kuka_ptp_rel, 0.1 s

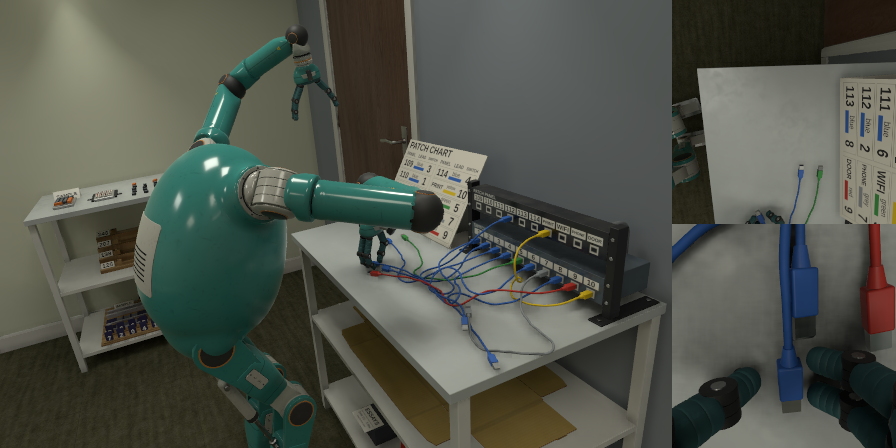R joints 77 63 -62 128 77 -88 -113, 376 -160 817, 0 2 -100, -97 -24 0, 26, tips 0 -22 146, 12 21 146, -12 21 147. L joints 146 71 -80 92 -64 110 40, 456 206 1235, 18 5 -98, 95 -27 15, 126, tips 0 75 145, 12 -74 147, -12 -74 147. Torso joints 424. Base. Camera -367 -1173 1413, 49 80 -35, 82 -56 -11

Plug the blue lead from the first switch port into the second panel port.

R: GRIP(17.4)
R: SET_thumb({thumb_x 0.0, thumb_y 2.7, thumb_z -0.1})
R: SET_index({index_x 0.0, index_y -2.0, index_z -0.2})
R: SET_middle({middle_x 0.0, middle_y -2.6, middle_z 0.0})
